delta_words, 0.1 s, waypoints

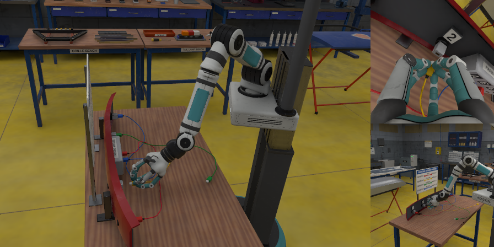R -137 830 980, -73 66 -20, -5 24 97, 18, tips 0 -18 143, 13 -4 141, 9 12 141, -7 18 143, -16 -10 143. Base. Camera 910, 3 50 87, 100 -7 0

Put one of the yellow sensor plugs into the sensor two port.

R left 10 near 2 close 3t500500499i500500500m501501500r499494498l503506498 B500500500
